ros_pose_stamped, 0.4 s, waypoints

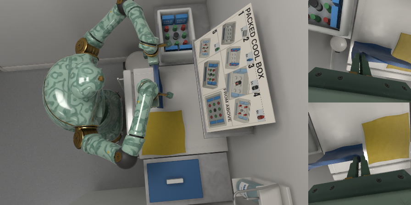R 497 -66 207, 21 2 -98, 4 -100 -1, 8. L 501 139 212, 16 0 -99, 3 -100 0, 4. Base. Camera 470 -306 1277, 1 21 -98, 100 -5 0
right_pose: {position: {x: 0.4969, y: -0.0656, z: 0.2075}, orientation: {x: -0.994, y: -0.019, z: -0.104, w: 0.006}}
right_gripper: {position: 0.0080}
left_pose: {position: {x: 0.5015, y: 0.1392, z: 0.2119}, orientation: {x: 0.997, y: 0.014, z: 0.079, w: 0.000}}
left_gripper: {position: 0.0043}
base: {forward: 0.0000, left: 0.0000, turn_left: 0.000}

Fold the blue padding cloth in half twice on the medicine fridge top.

right_pose: {position: {x: 0.5323, y: -0.0726, z: 0.2392}, orientation: {x: -0.994, y: -0.018, z: -0.107, w: 0.000}}
right_gripper: {position: 0.0000}
left_pose: {position: {x: 0.5256, y: 0.1430, z: 0.2415}, orientation: {x: 0.996, y: 0.017, z: 0.083, w: -0.007}}
left_gripper: {position: 0.0000}
